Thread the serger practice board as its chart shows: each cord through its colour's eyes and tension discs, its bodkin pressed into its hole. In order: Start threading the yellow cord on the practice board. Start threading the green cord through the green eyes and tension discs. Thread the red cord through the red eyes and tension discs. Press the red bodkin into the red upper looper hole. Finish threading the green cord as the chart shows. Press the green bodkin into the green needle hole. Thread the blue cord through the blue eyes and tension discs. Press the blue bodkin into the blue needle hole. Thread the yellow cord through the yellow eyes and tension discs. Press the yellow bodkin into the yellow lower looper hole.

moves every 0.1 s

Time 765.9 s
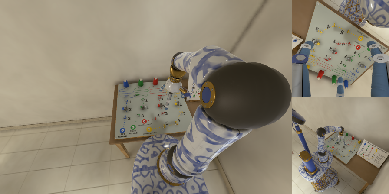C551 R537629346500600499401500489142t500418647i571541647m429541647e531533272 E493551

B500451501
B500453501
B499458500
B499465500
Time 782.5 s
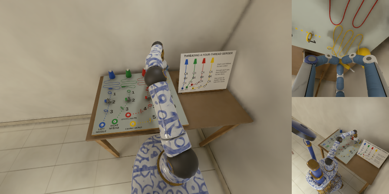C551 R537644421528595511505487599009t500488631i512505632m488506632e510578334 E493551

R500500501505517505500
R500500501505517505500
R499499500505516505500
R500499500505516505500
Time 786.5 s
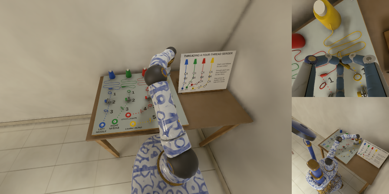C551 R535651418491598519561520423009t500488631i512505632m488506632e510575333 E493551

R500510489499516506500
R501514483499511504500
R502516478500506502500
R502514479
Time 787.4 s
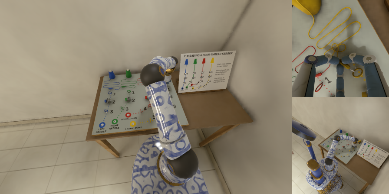C551 R535660407489597520548523415009t500488631i512505632m488506632e506570328 E493551

hold
R503502497
R505505494500502500500e497501499
R505505492501504501500
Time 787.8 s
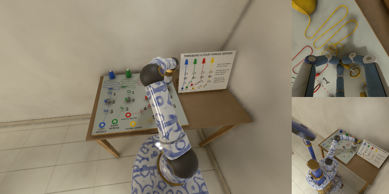C551 R537661406489597520546523414009t500488631i512505632m488506632e505570328 E493551

R505503491502506501500
R506500491503508501500
R506499491503508501500
R506498491502507501500
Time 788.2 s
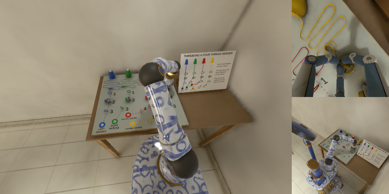C551 R539661402490596526536528411009t500488631i512505632m488506632e505567325 E493551

R505497492501505501500
R503498495
R502499498500501500500i498500499m503501499
R501500500
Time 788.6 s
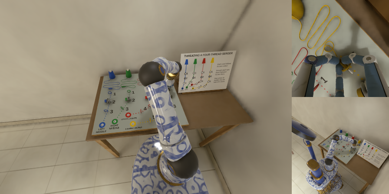C551 R540661400490596527532529410009t500488631i511505632m488504632e505565323 E493551

R500500502
R500501502
R500503501
R500504500
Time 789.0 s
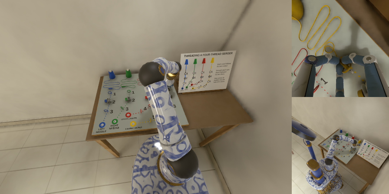C551 R540662401490596527532529410009t500488631i511506632m488505632e505566324 E493551

R500504500
R500503500
R500503500
hold
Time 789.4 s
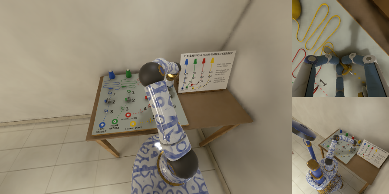C551 R540663401490596527532529410009t500488631i511505632m488505632e505566324 E493551

hold
hold
Rm502501499
Rt500498501i501501500m500502500
Rt500495501i503503501m498503501
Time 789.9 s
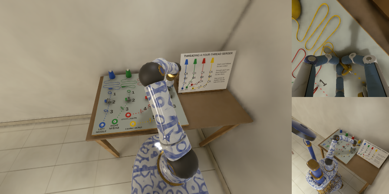C551 R540663401490596527532529410010t500487632i512506631m488505632e505566324 E493551

Rt500495501m497504501
Ri503503501m497504501
Rm497503500
hold
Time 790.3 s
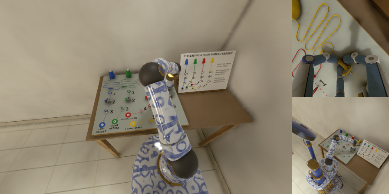C551 R540663401490596527532529410019t500483633i515509633m484509633e505566324 E493551

Rm499502500
hold
hold
Rm501501500
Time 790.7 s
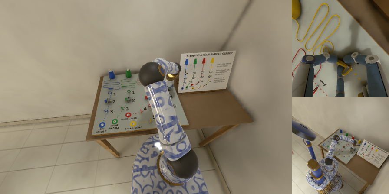C551 R540663401490596527532529410020t500483633i515509633m484509633e505566324 E493551

hold
Rm501500500
hold
Rm502500500
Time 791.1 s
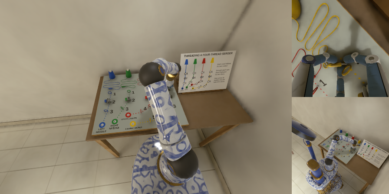C551 R540663401490596527532529410020t500483633i515509633m484509633e505566324 E493551

hold
hold
hold
Rm501500499
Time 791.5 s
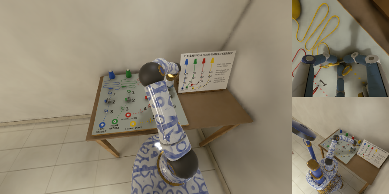C551 R540663401490596527532529410019t500483633i515509633m485509633e505566324 E493551

hold
hold
Rm502500499
Rt500505500i496497500m505497500
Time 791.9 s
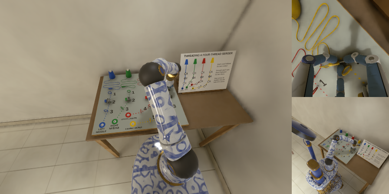C551 R540663401490596527532529410019t500483633i515509633m485509633e505566324 E493551

Rm504497500
Ri496497500m504498500
Rt500501499i497499498m503499498
Rt500501499i497499498m503499498
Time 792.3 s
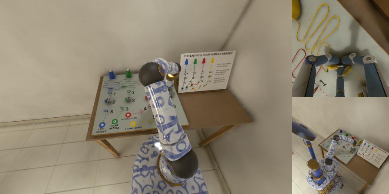C551 R540663401490596527532529410009t500488632i511506632m488506632e505566324 E493551

Rt500501500i499500500m501500500
Rt500500501
Rm501500501
hold
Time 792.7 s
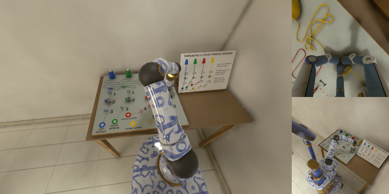C551 R540663401490596527532529410008t500488633i510506632m489506633e505566324 E493551

Rm502500500
hold
hold
Rm501501499
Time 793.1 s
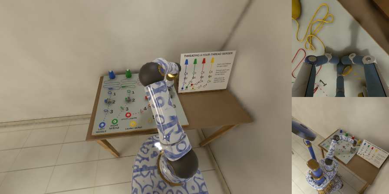C551 R540663401490596527532529410008t500488633i510506632m490505633e505566324 E493551

hold
hold
Rm501501499
hold
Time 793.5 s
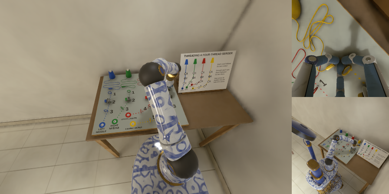C551 R540663401490596527532529410008t500488633i510506632m490506633e505566324 E493551

hold
hold
hold
hold
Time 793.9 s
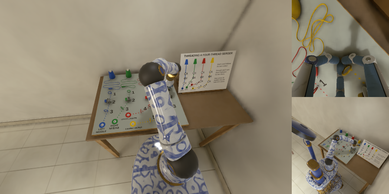C551 R540663401490596527532529410008t500488633i510506632m490506632e505566324 E493551

hold
hold
hold
hold
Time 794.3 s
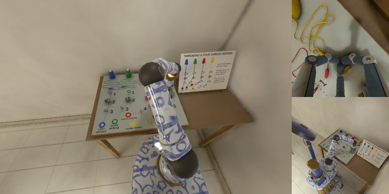C551 R540663401490596527532529410008t500488633i510506632m490506632e505566324 E493551

Rm501502500
hold
hold
hold
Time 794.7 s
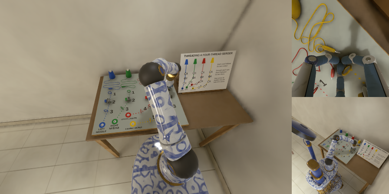C551 R540663401490596527532529410008t500488633i510506632m490506633e505566324 E493551

hold
hold
hold
hold
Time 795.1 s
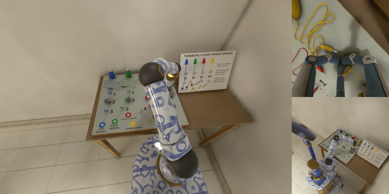C551 R540663401490596527532529410008t500488633i510506632m490506633e505566324 E493551

hold
Rm501501500
hold
hold
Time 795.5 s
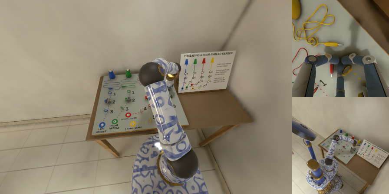C551 R540663401490596527532529410008t500488633i510506632m489506633e505566324 E493551

hold
hold
Rm502501499
hold
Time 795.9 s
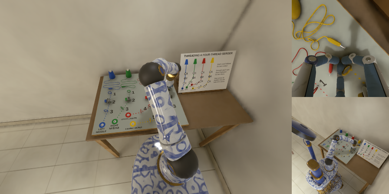C551 R540663401490596527532529410008t500488633i510506632m490506633e505566324 E493551

hold
hold
hold
hold
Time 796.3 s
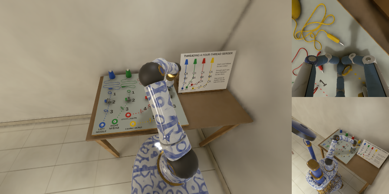C551 R540663401490596527532529410008t500488633i510506632m490506633e505566324 E493551

hold
hold
Rm501500499
hold
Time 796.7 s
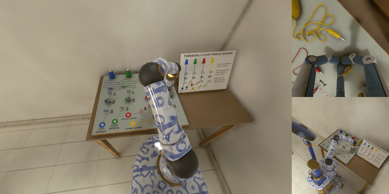C551 R540663401490596527532529410008t500488633i510506632m490506632e505566324 E493551

hold
Rm501501500
hold
hold
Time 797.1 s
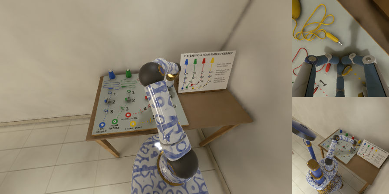C551 R540663401490596527532529410008t500488633i510506632m490506633e505566324 E493551

hold
hold
hold
hold
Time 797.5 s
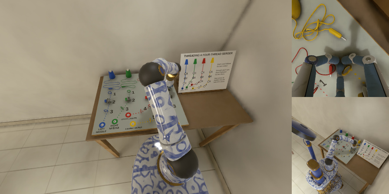C551 R540663401490596527532529410008t500488633i510506632m490506633e505566324 E493551

hold
hold
hold
R500493501t500499500i501500500m501502500
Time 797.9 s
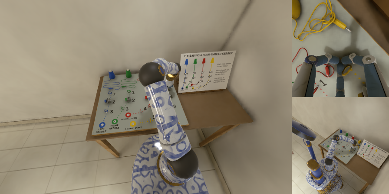C551 R540663401490596527532529410008t500488633i510506632m489506633e505566324 E493551

R500485503t500495500i504502500m497504500
R500480506497499499500m496505499
R499478509493499498500m495504499
R498482509490500496500i502501500m497501500
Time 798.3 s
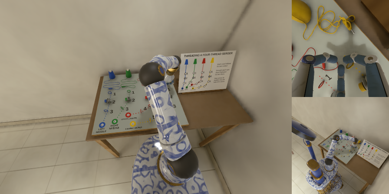C551 R540654404492598520533522408018t500483633i514508632m486510632e505566325 E493551

R498487507487500495500m499499501
R499491506486500495500m500498501
R500494505487500495500
R499497503491500497500
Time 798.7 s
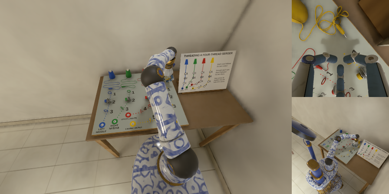C551 R539651406500600501534501406018t500483633i515508632m485509633e506575331 E493551

R500499501
hold
hold
hold
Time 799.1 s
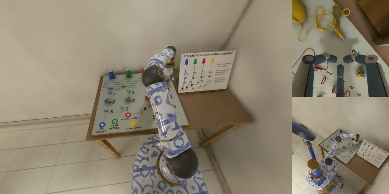C551 R539650406500600500534500406018t500483633i515508632m485509633e507576332 E493551

hold
hold
hold
hold
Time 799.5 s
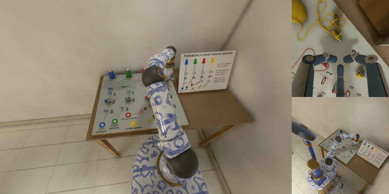C551 R539650406500600500534500406018t500483633i515508632m485509633e507576332 E493551

hold
hold
hold
hold
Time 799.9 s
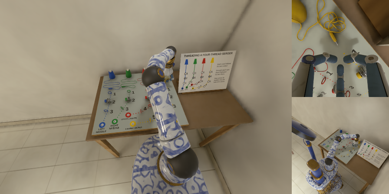C551 R539650406500600500534500406018t500483633i515508632m485509633e507576332 E493551

hold
hold
hold
R505510513500493500500
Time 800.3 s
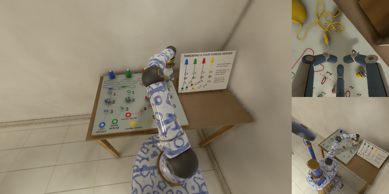C551 R540651407500600500535500406018t500483633i515508632m485509633e507576332 E493551

R511520526500486500500
R514524532500483500500
R513522529501484500500
R508518518501490501500
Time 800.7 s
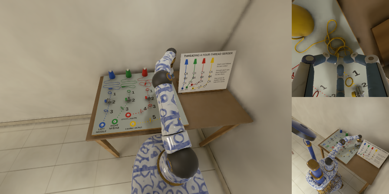C551 R545661419501600499556499417018t500483633i515508632m485509633e519589341 E493551

R503512506501496501500
hold
hold
hold
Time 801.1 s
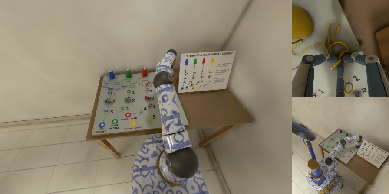C551 R545663419500600500557500418018t500483633i515508632m485509633e520592343 E493551

hold
hold
R500500500
R500496500
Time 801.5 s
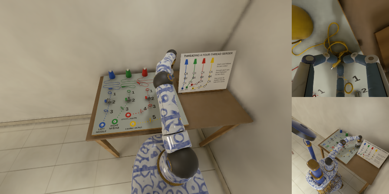C551 R545663419500600500557500418018t500483633i515508632m485509633e520591342 E493551

R500487500
R500483500
R500490500
hold
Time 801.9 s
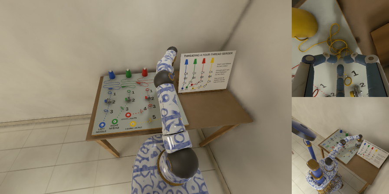C551 R545658419500600500557500418018t500483633i515508632m485509633e521590342 E493551

hold
hold
hold
hold
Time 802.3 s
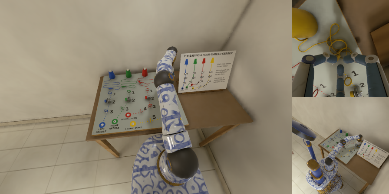C551 R545658419500600500557500418018t500483633i515508632m485509633e521590342 E493551

hold
hold
R503505508
R505511514
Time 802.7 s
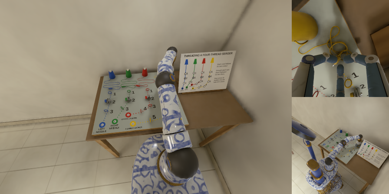C551 R546659422500600500557500418018t500483633i515508632m485509633e523592343 E493551

R504513510
R501509503
R500504500
hold
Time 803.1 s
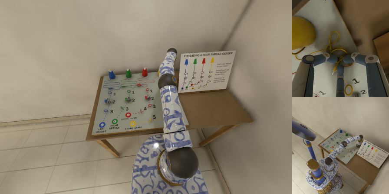C551 R547662423500600500557500418017t500483633i515508632m487508631e527597345 E493551

Rm498501502
hold
Rm497502503
hold
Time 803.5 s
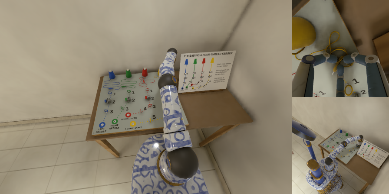C551 R547662423500600500557500418017t500483633i515508632m487508631e527597345 E493551

Rm497502504
Rm496502504
hold
Rm496502504
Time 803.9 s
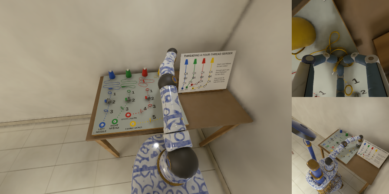C551 R547662423500600500557500418017t500483633i515508632m486508631e527597345 E493551

hold
R500501501m495502505
R500500501
R500499500
